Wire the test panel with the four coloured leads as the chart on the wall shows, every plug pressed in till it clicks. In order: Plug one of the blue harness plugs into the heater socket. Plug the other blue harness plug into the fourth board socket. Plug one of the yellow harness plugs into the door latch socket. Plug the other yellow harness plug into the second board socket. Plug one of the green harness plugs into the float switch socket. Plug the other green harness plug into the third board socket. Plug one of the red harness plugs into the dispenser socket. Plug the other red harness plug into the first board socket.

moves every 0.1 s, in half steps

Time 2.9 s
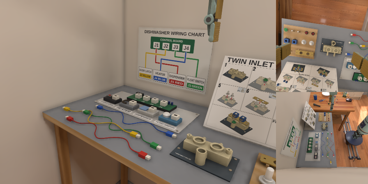C520 R564514348500600500420500561176e499388260

hold
B500503500
B500512500
B500524500
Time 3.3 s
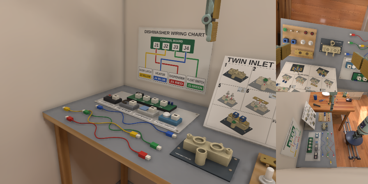C520 R562514350500600500420500561176e497388261

B501536500
B501546501
B500554501
B501560500
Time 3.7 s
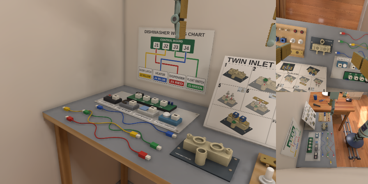C520 R546514363500600500420500560176e483388272

B501562500
B501562500
B501560501
B501556500
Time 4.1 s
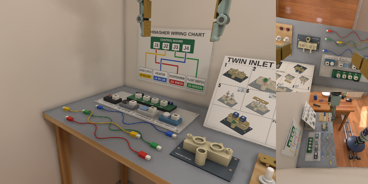C520 R525515379500600500420500560176e462387288

B501548500
B500539500
B500528500
B501516500
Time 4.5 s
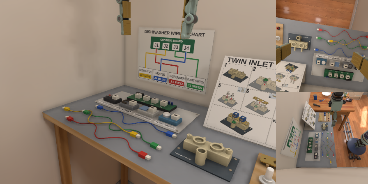C520 R513514388501600500420501560176e448388299

hold
hold
hold
hold
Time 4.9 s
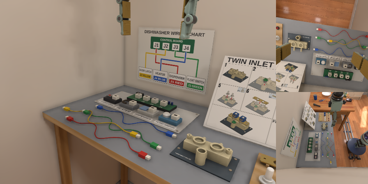C520 R513515388500600500420500560176e447388300

hold
hold
R487514518503510506460
R472530540506522513460
R459550562509532521460
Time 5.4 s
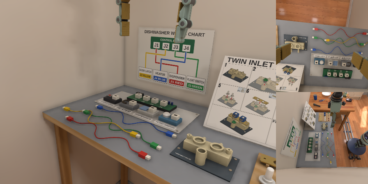C520 R510517392496600502425495566175e449389302

R449558572512538528460
R445562579512542530460
R444562581512544530460
R444562581510544531460
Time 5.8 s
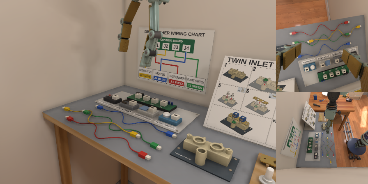C520 R499530408479597512451479585120e454398311

R442564580509544533460
R443564583506544534460
R444562581505544535460
R445562579505542535460
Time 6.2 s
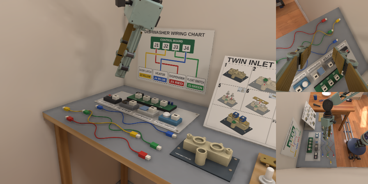C520 R487543425463590522486471595062e459409322

R445562579502542536469
R445562579501544535500
R445564579499544534500
R447570571498544536500
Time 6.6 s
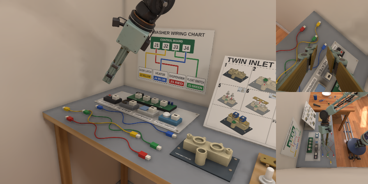C520 R476557442451581533522475594031e463422333

R453576565495542536500
R464584551492542534500
R472584537490540533500
R479572520493532528500
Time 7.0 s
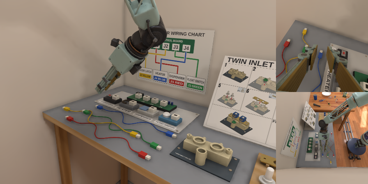C520 R467574453443571542553492585031e467437342

R489556512495524520500
R492536507498514511500
R495522504
R497510501500502500500
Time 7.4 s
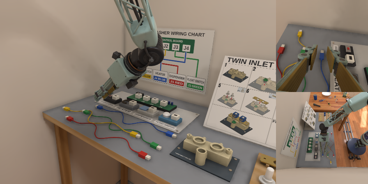C520 R465583455441567546562500578031e469443345

R500502500
hold
hold
R494524510501498498500
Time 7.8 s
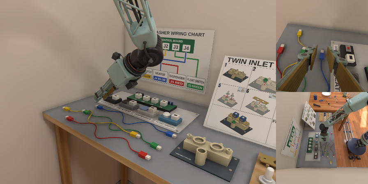C520 R465583455442567546562500578031e469443345

R490546517501496498500
R491550516
R495532504
R500516500
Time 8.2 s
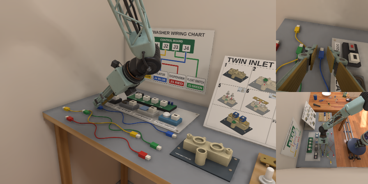C520 R464591457441567545561500579031e469450349

R500514500
hold
hold
hold
R500500500500500500469
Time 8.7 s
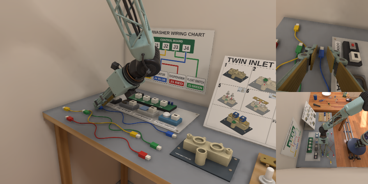C520 R464593457441567545561500579031e470451349

hold
hold
hold
hold
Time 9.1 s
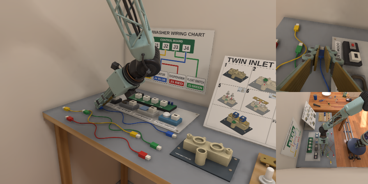C520 R464593457441567545561500579016e470451349

hold
hold
hold
R498480499504496493500
R498460499506494485500
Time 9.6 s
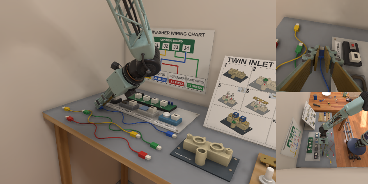C520 R464592457442567546560498580015e469450349

R500450496510488471500
R503456495513484461500
R509462492514480455500
R518468489514480452500
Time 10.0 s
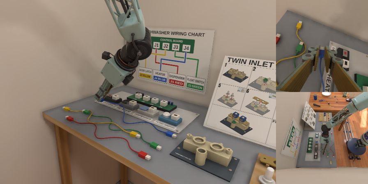C520 R464582456454575548548475584015e461435344

R523474488511480453500
R527480486511480453500
R530486485509480452500
R530490485506478453500
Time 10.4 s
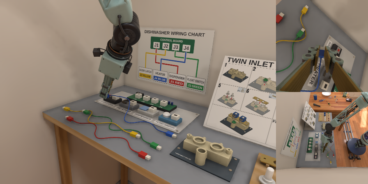C520 R470578453473582551523455586015e454423339

R531494486505478452500
R533494487503478451500
R533494487502478453500
R534496490500476452500
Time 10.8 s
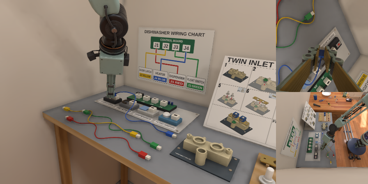C520 R477576451492586551492448585015e448417336

R535496492498476452500
R534498494498476452500
R536498498498476452500
R535500499498476452500
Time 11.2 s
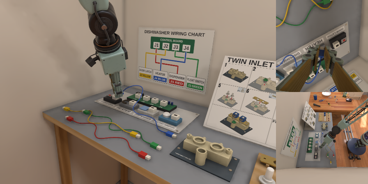C520 R484575450510585551459457580015e443414336

R534502506497476454500
R532502512495478453500
R531504514495478453500
R530504520493478452500
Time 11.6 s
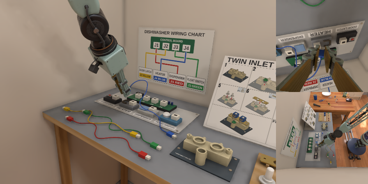C520 R491575452527581552434476571015e439415339

R527512518492478454500
R522518517491480460500
R514520512494488474500
R506518506
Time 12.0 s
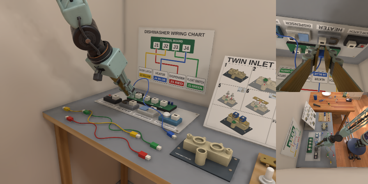C520 R496578455540575553421499562015e437420344

R502512501
R500506500
hold
hold
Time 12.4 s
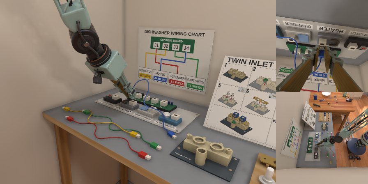C520 R496579455542574553421500562015e437421346

hold
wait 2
R501500498
hold
hold
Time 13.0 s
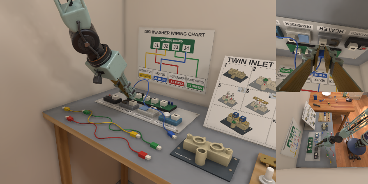C520 R496579455542574553421500562015e437421345

hold
R500508500
R500516500
R500518500
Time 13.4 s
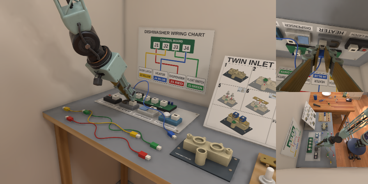C520 R496582455541574552421500562015e437422346

R500514500
R498514499
R500518500
R500522500
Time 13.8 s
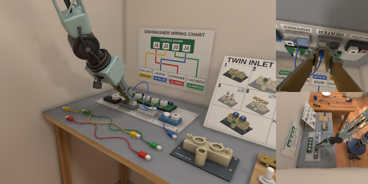C520 R496584455542573553421500562015e437424347

R503526499499500502500
R500526500
R500528500
R502524501
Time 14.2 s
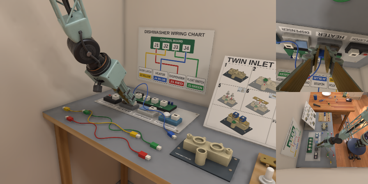C520 R496586455543572554421500562015e438426349

hold
hold
R500512500
R500504500496500502515
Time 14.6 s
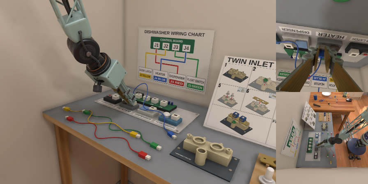C520 R496586455542573554421500562015e438426349

hold
hold
hold
R502502501
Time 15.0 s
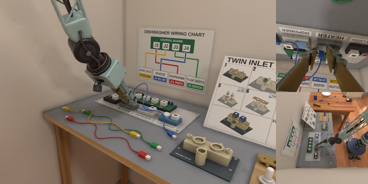C520 R496587455542574553421500562031e438426349

hold
R499494497
R489480487
R481462473499498502500
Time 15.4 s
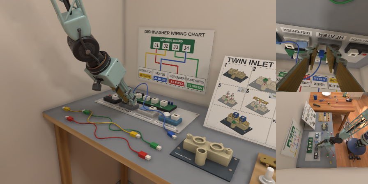C520 R495584453541574553421500562031e437424348

R479444460492484507500
R488440449482470511500
R507444437477462512500
R523452432472458512500
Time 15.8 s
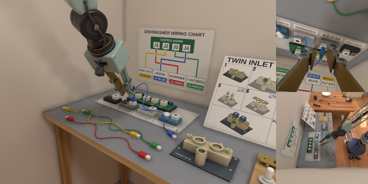C520 R493572442527582551410502544031e440411335

R545468434468458511500
R560478436465460508500
R569488441463462504500
R567490444462464501500
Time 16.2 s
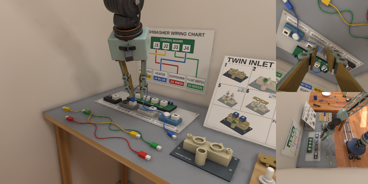C520 R506567429511593536401506515031e451407326

R565492448462464499500
R563494451459466495500
R559494453458468492500
R556494456458472489500
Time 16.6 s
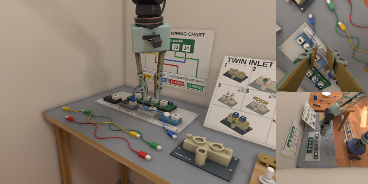C520 R518565419508599512401510488031e458413327

R555500458456474488500
R551506460454476487500
R546516464452478486500
R540524467451480485500
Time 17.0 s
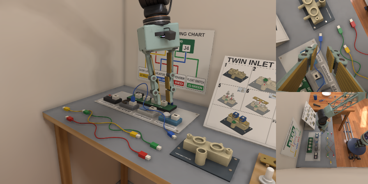C520 R529566411515598484406509468031e461424336

R533538475449480484500
R525548480449482484500
R517556487450482483500
R509562492450484483500
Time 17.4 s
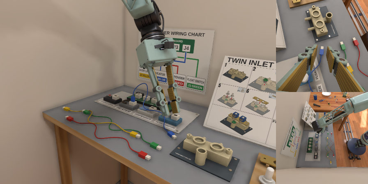C520 R533576407527586456411504454031e461445351

R506558494453486482500
R504552498461490484500
R500536496475494488500
R500526496
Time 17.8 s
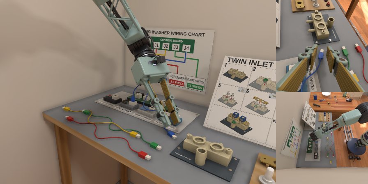C520 R534585406536571440414500448031e459467363

R500514496
R501506498
hold
hold
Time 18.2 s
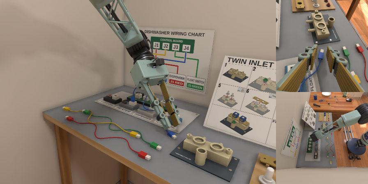C520 R534587406537571440415500448031e459469364

R503516499499508502500
R503530499499516502500
R503536499500514500500
R501522498500506500500
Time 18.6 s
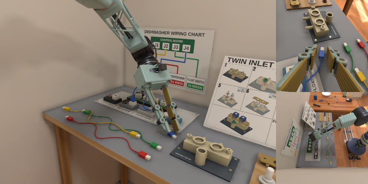C520 R535592405531571437411500455031e461477365

R498510499
R500506500
hold
R499500502500500500469
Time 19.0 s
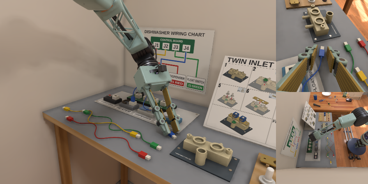C520 R535593406531571437411500455031e462478365

hold
hold
hold
hold
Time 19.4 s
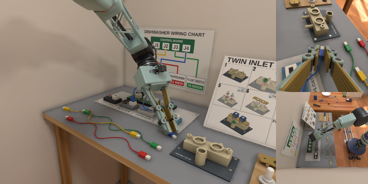C520 R535593406531571437411499455015e462478365

hold
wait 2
R501474498508502502500
R501448498518504506500
R494434503532508509500
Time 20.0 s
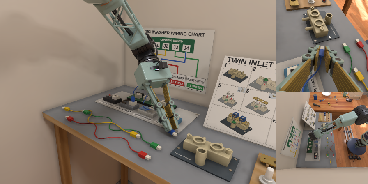C520 R535588405530574439410501456015e462471363

R488440514541510512500
R481448524548512514500
R474454533554514515500
R467462541555516513500
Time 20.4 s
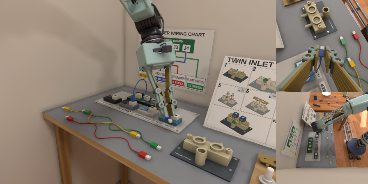C520 R531577410521591463407507464015e462445350

R463468543555518513500
R463474548555522513500
R464476551553524512500
R468478555551526511500
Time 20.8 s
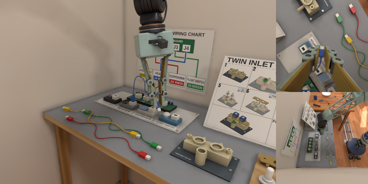C520 R523571420512599496402511482015e460426338

R477484560551526508500
R491488564550528506500
R505492568548532505500
R517496566546534501500
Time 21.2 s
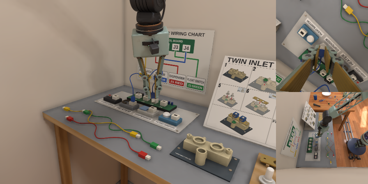C520 R520569433511596526401510507015e459418331

R530502564544536500500
R536504562544536496500
R539508564541538494500
R539514564538540490500
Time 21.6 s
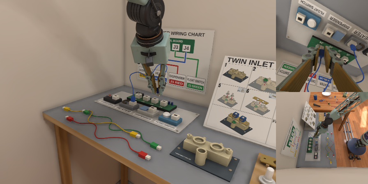C520 R527570446522585547407504535015e460419332

R538522566537540489500
R527534553530536488500
R512540535522532490500
R504538514512522491500
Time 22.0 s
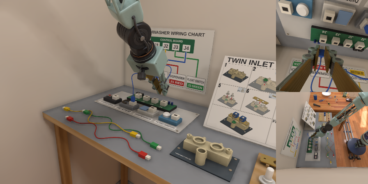C520 R532575457540573556419499559015e458427340

R501530505
R500518500
hold
hold
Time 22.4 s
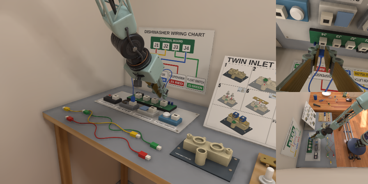C520 R532579458544571556421500562015e458431343

hold
R501510498
R499516497
R500518500502500501500
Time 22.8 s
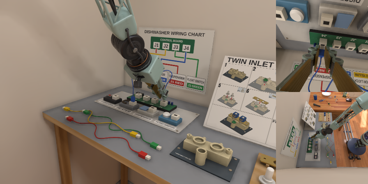C520 R532581457544571555421500562015e458431344

R500516500
R500516500
R500516500
R500520500
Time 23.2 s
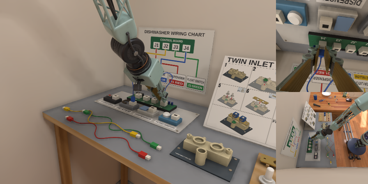C520 R532584457544570556421500562015e459433345

R500524500
R500526500
R500530500
hold
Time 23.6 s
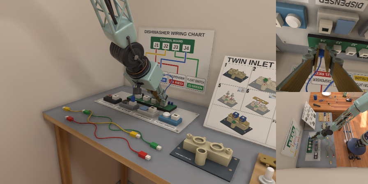C520 R532586457544569557421500562015e459435346

R501522498
hold
hold
R501512498
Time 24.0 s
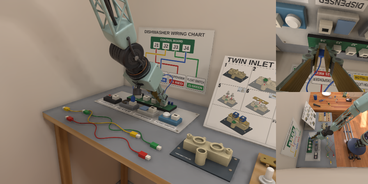C520 R532586457544569558421499562015e459435346

R501504498494500503515
R498502499
R500502500
hold
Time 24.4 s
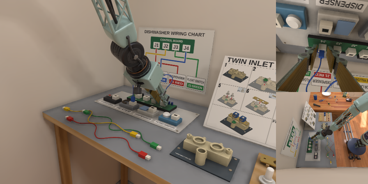C520 R532586457544571556421500562031e459435345

R499496497
R487482486
R476460470501502503500
R463438456504510516500
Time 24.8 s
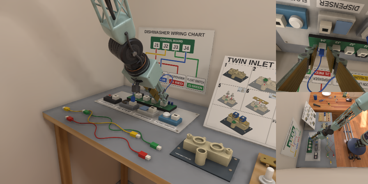C520 R530582454543571556421499562031e457430343

R458426445505520531500
R452420440505526540500
R441422443505528542500
R426438452506528545500
